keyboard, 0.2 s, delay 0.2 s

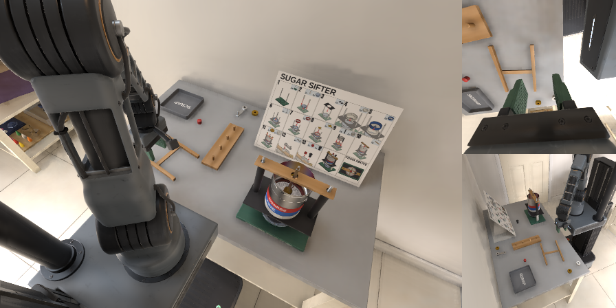R -205 567 461, 1 100 -1, -46 0 -89, 46. Base. Camera 741, 4 78 62, 100 -5 0

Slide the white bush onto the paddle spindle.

> a48 f24 w15
